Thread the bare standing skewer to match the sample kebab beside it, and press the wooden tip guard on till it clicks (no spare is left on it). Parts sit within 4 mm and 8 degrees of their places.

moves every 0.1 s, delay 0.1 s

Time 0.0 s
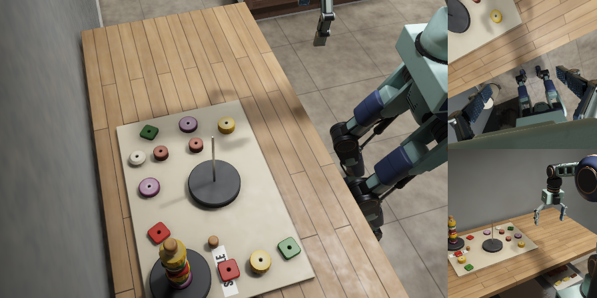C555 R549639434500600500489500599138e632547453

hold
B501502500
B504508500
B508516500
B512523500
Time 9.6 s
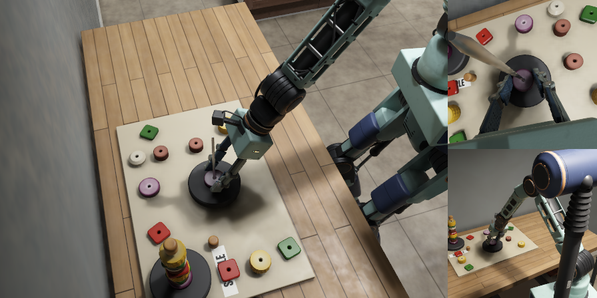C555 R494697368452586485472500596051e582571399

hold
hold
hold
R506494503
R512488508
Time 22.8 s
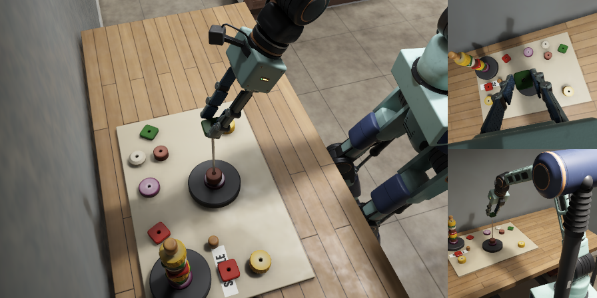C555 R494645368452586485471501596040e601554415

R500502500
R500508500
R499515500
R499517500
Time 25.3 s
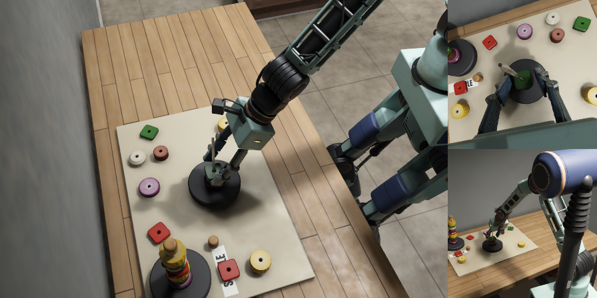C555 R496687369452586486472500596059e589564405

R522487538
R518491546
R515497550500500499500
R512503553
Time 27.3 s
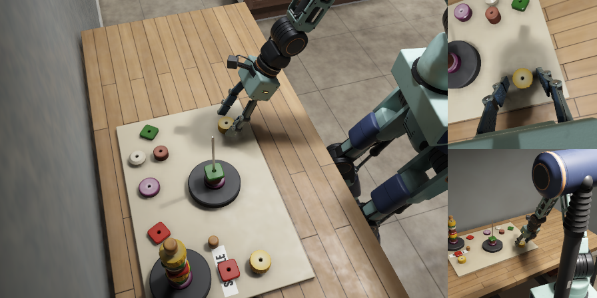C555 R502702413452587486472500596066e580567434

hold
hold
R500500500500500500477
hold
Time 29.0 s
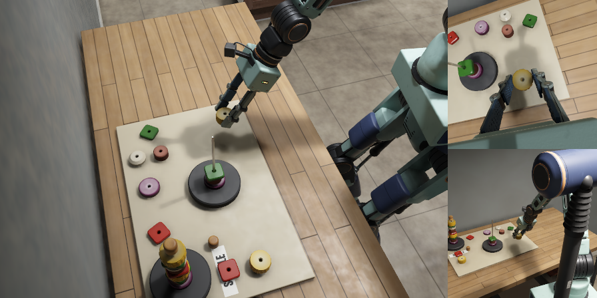C555 R500681405452587486472500596045e594557431

R494457472
R494458469
R494459467e511494493
R494462466
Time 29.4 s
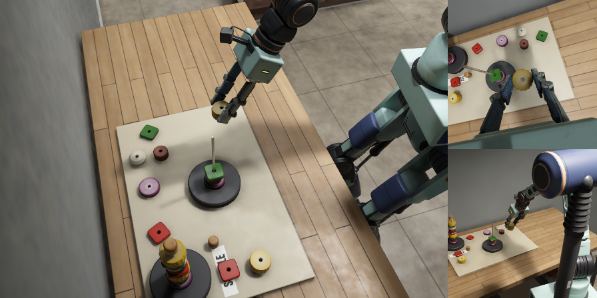C555 R498665394452587486472500596045e600554427

R493464464
R494471462
R494476462
R495485470
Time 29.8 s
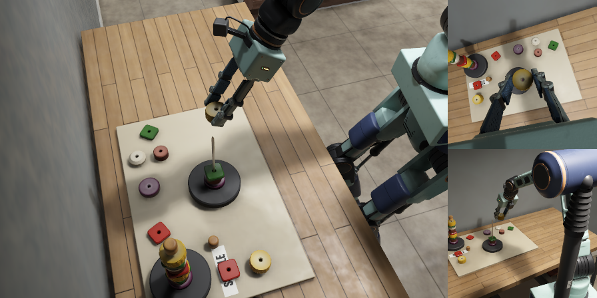C555 R496649378452587486472500596045e601553423

R496491478
R498497489
hold
hold
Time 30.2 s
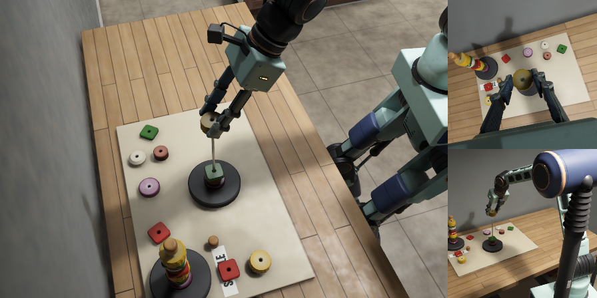C555 R494645368452587486472500596045e599555419

R500509500
R501517500
R500519500
R500515500
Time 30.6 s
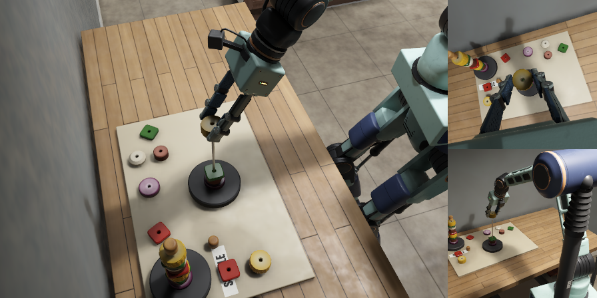C555 R494649368452587486472500596045e598555419

R501514500
R500515500
R500521500
R500529500
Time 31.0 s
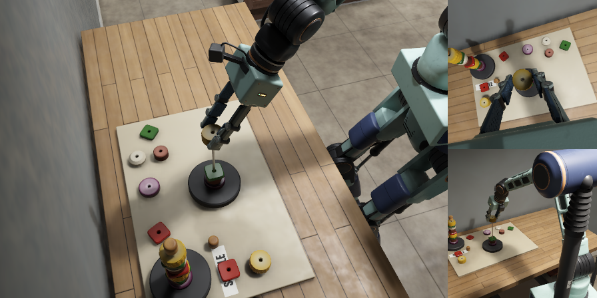C555 R494656368452587486472500596045e595557417

R500536500
R500539500
R500540500
R501538500
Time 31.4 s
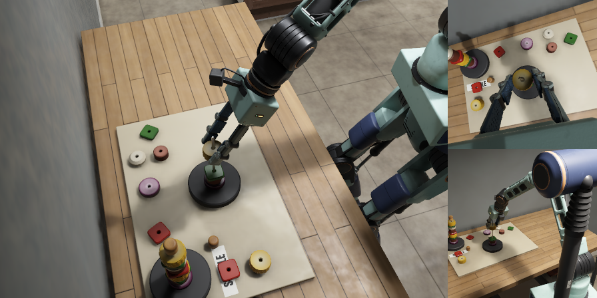C555 R494670368452587486472500596045e590560414

R501530500
R500520500
R500513500
R500507500500500500518
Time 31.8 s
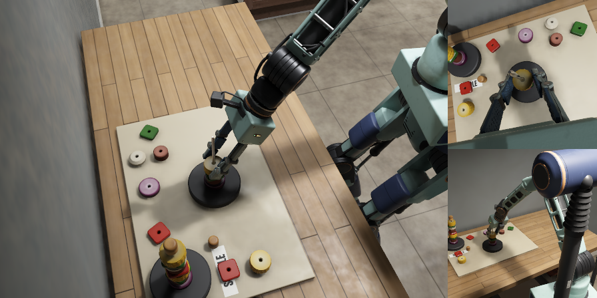C555 R494685368452587486472500596045e585565408

hold
hold
hold
hold
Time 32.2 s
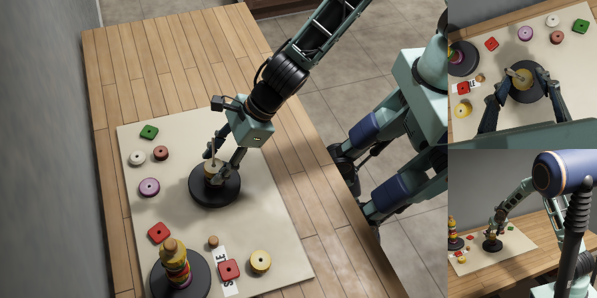C555 R494686367452587486472500596063e584566408

hold
R507493502
R514486503
R523479498500499500500
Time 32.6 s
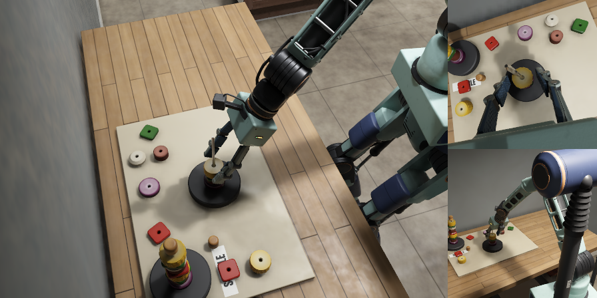C555 R497683368452587486472500596063e588563409

R529478489500498500497
R527482474500498500500
R521491462500498500500
R513500455
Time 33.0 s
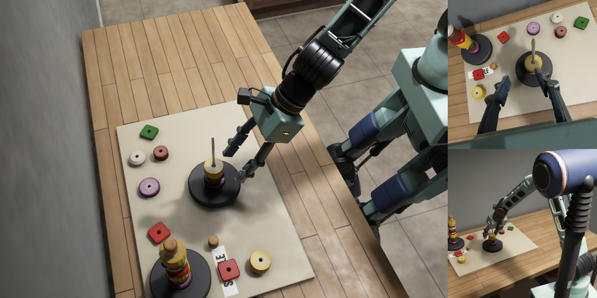C555 R507675360452586484469501595060e596558408

R508505452501498500500
R504510452e492514474
R501513453
R498516454499500500500
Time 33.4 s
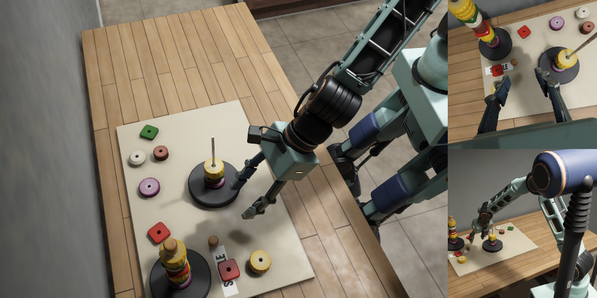C555 R511678340453587484467499594060e596562397

R497518456
R495520461
R493522465
R493520476
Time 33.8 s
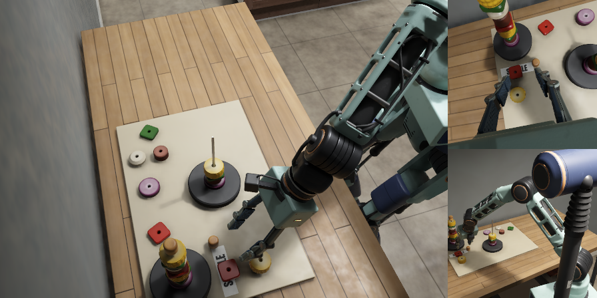C555 R508688319453587484467500595060e590575381

R495515487
R497507495
hold
hold
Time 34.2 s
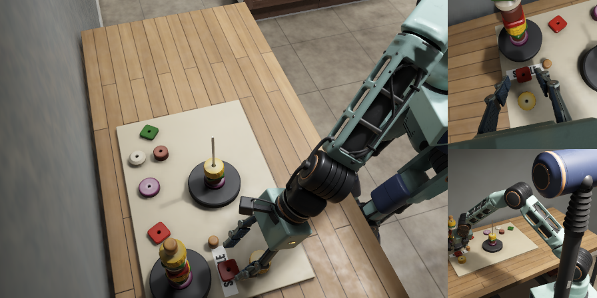C555 R507692316453587484467500594060e588579378

hold
R498507499
R495514498
R492520497
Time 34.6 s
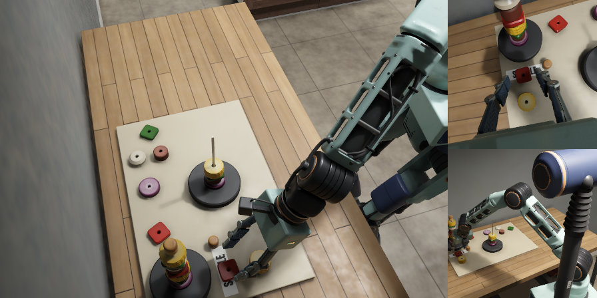C555 R506694316453587483467500594060e588579378

R491521497
R493517498
R495511498
R498505498
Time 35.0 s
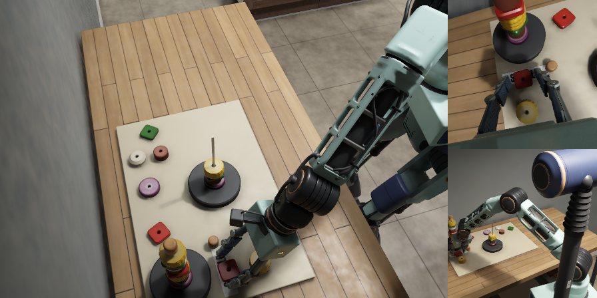C555 R503702314453587483467500594060e584587374

R500502500
hold
R500499500500500500479
hold
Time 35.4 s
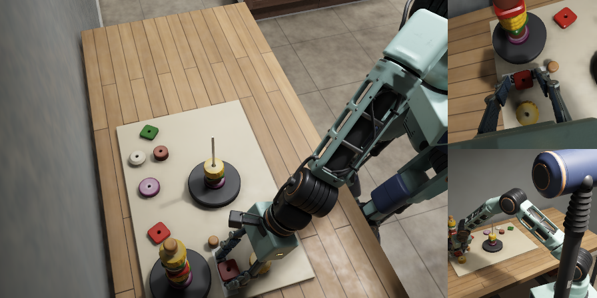C555 R503703314453587483467500594060e584587374

hold
hold
hold
hold
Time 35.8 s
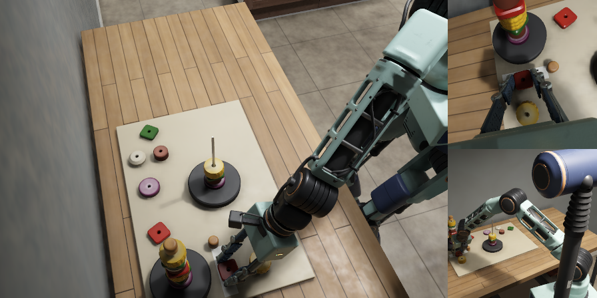C555 R503703314453587483467500594040e584587374

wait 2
R500489502
R500476506
R498463513
R497457520
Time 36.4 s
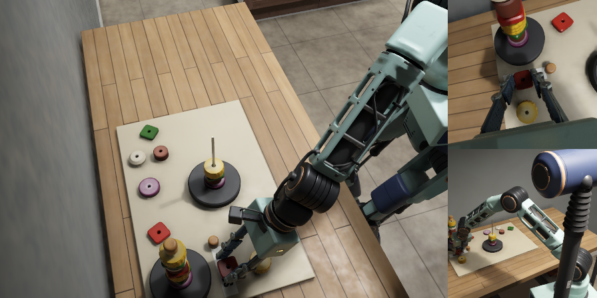C555 R503696316453587483467500594040e585581379

R496454526500501500500
R495455530
R495457532500501499500
R494459535501502499500
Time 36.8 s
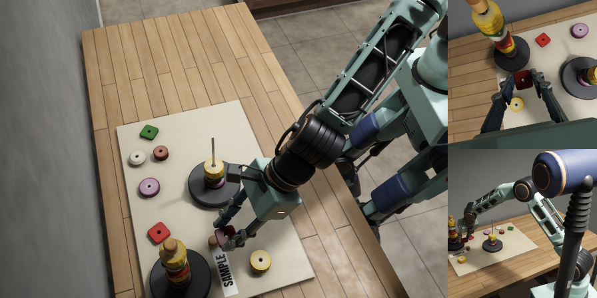C555 R501678326452586483468500595040e588571389

R493459537
R494462538500501500500
R493464541500502500500
R493467542
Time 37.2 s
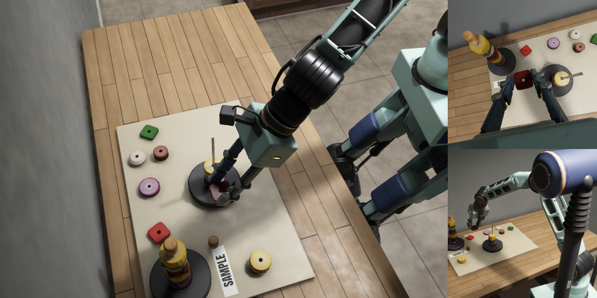C555 R498658345452586485470500595040e595559406

R493472542
R493478543500501499500
R494486534
R496493524
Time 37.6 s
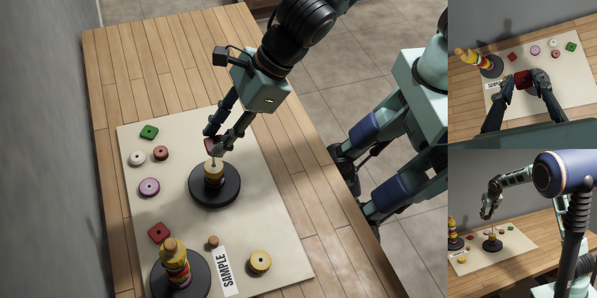C555 R495647361452587485471500596040e599555414

R498498512
hold
hold
hold
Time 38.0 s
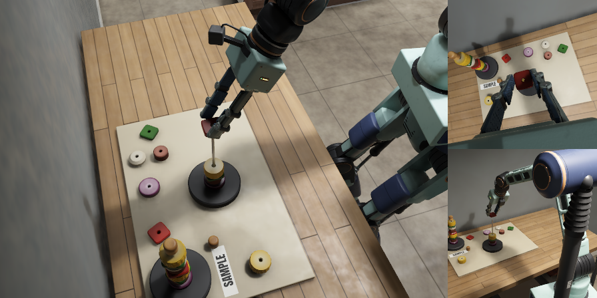C555 R494646368452587485471500596040e600554417

R500508500
R500516500
R499518500
R500515500
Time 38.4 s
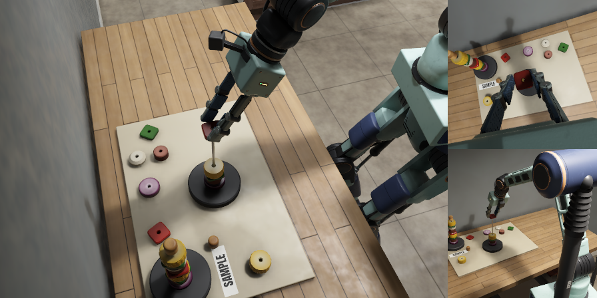C555 R494650368452587486471500596040e598555416

R500514500
R500517500
R500526500
R500535500e487508495
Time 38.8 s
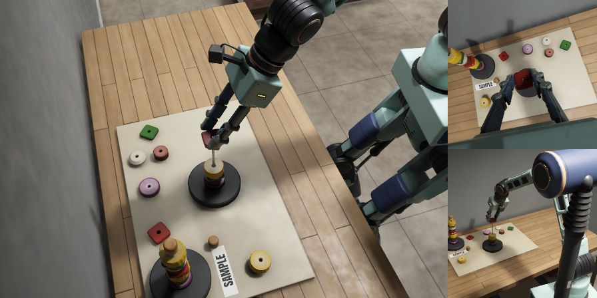C555 R494656368452587486472500596040e596557415

R500540500e485510493
R500538500e486511490
R501531500e489509490
R501522500e492507493
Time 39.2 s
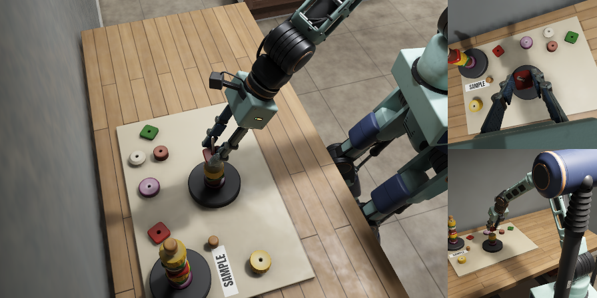C555 R494672367452587485472500596040e590561412

R500513500e495504495
R500506500500500500516e498502498
R501502500e499501500
R500501500
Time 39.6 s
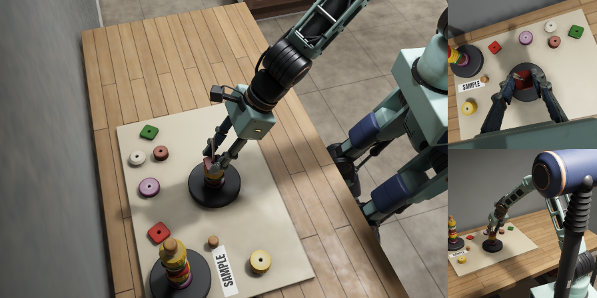C555 R494679368452587486472500596040e587563410

hold
hold
hold
R509494504
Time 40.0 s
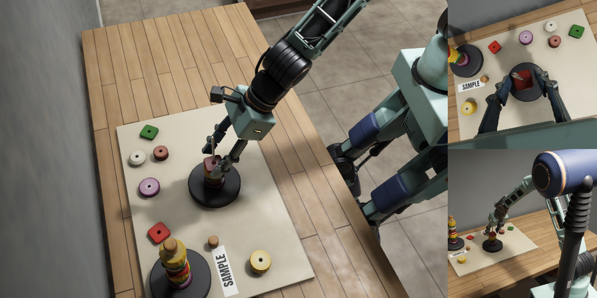C555 R494679368452587486472500596056e587563410

R518487511
R519479524
R512478535
R494486542
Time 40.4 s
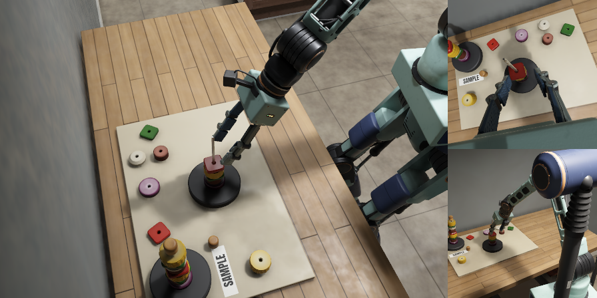C555 R501672377452586486472500596056e596556417

R476496542
R462508536
R456516528
R454523517
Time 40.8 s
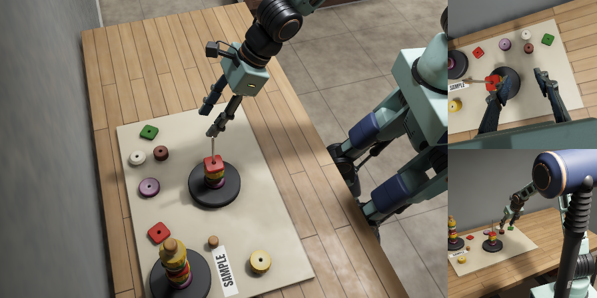C555 R487674393453587486472500596056e587562427

R454528509
R458532500
R464532494
R474527491
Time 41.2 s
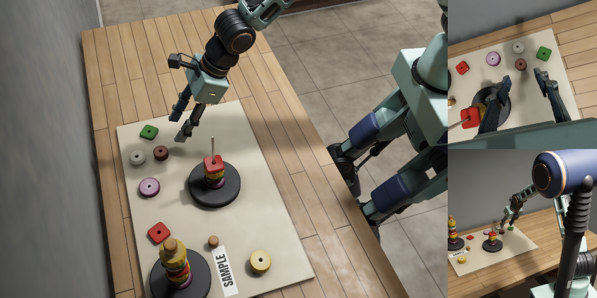C555 R470685395453587485472501596056e573573429

R484518491
R492509494
hold
hold
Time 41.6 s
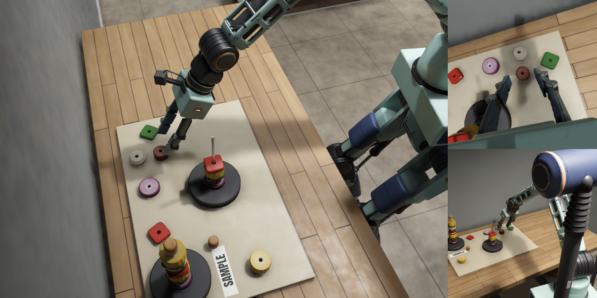C555 R464692392453587486472500596056e565582425

hold
R497506498
R494513497
R491519497
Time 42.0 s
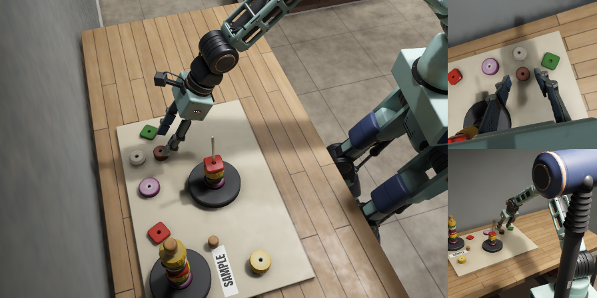C555 R462695391452587486472500596056e564584425

R490521496
R492517497
R495511498
R498505500
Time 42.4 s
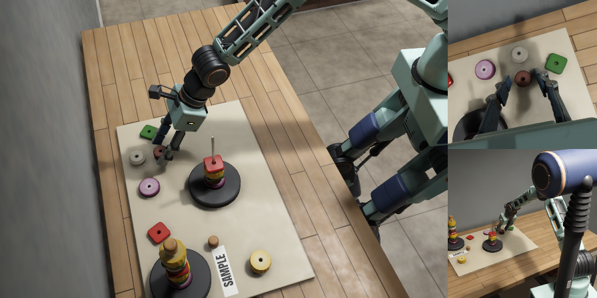C555 R459702390452587486472500596056e560590423

hold
hold
R500500500500500500477
hold
hold
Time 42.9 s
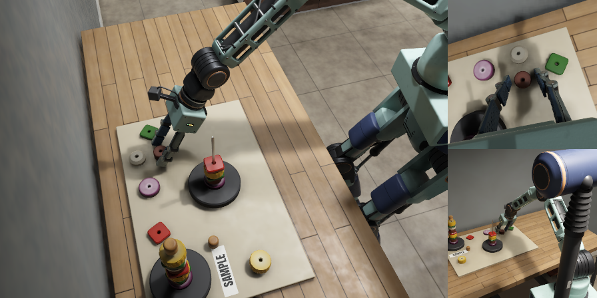C555 R459702390452587486472500596055e560591423

hold
hold
hold
hold
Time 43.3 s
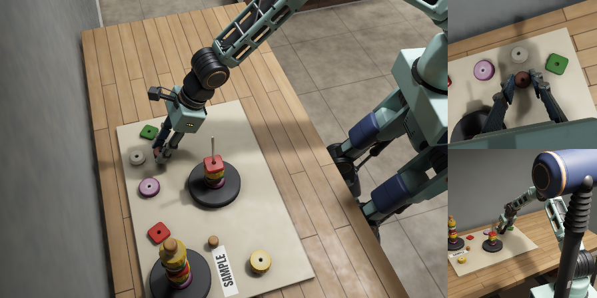C555 R459702390452587486472500596035e560591423

hold
R502490499
R504479498
R508467496
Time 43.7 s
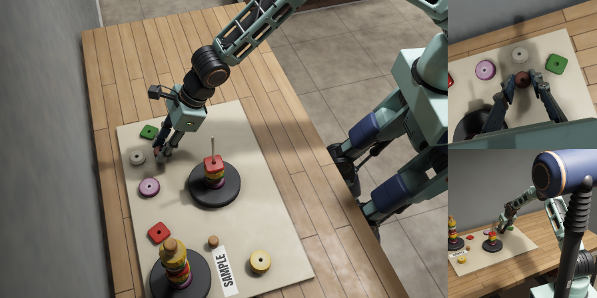C555 R459700390452587486472500596035e560590423

R512461493
R516456489e521471501
R519456487
R520457487
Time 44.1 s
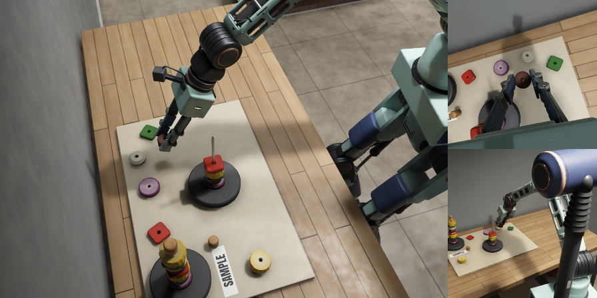C555 R466680386452586486472500596035e571575423

R522458485
R524459484
R525461483
R527462482
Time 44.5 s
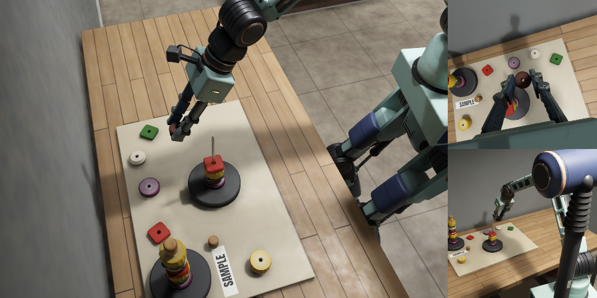C555 R477662379452586486472500596035e583564421

R528465481
R529470481
R529476482
R524484485
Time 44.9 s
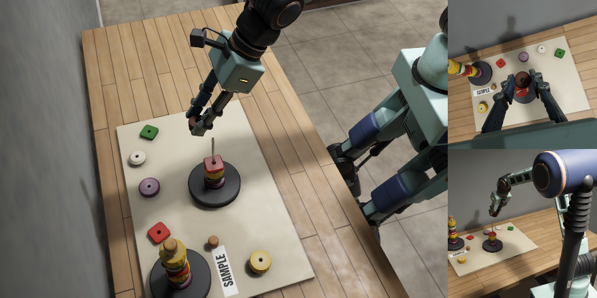C555 R490648370452586486472500596035e596556419

R517492489
R508497495
R502499499500500500500
R500500500
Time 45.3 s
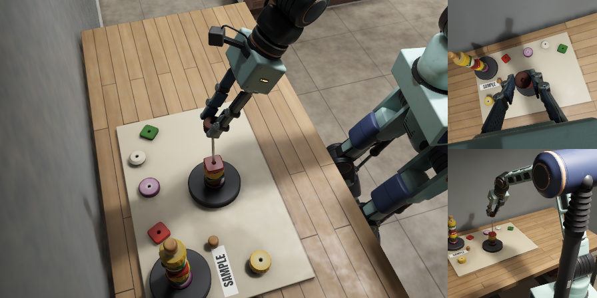C555 R494646368452587486472500596035e599555418

hold
R500501499
R499508499
R499515499
R499516500
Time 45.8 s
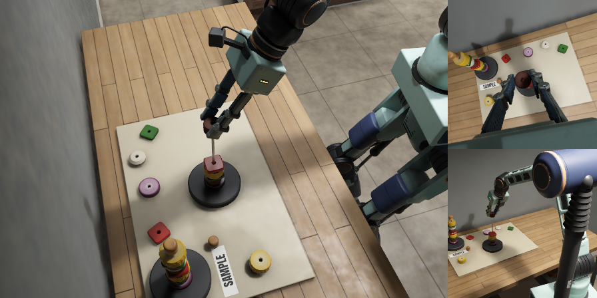C555 R494648367452587486472500596035e598555418

R500514501
R500514501
R500516500
R500522499
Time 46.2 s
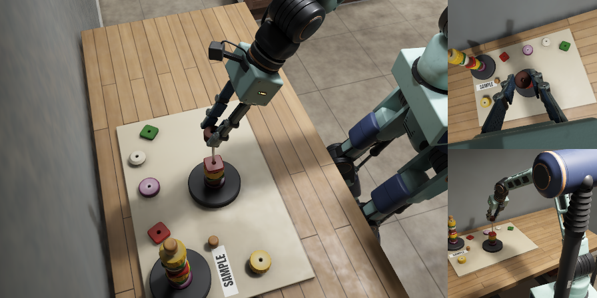C555 R494654367452587486472500596035e596556417

R501530499
R500536500
R500535500
R500528500
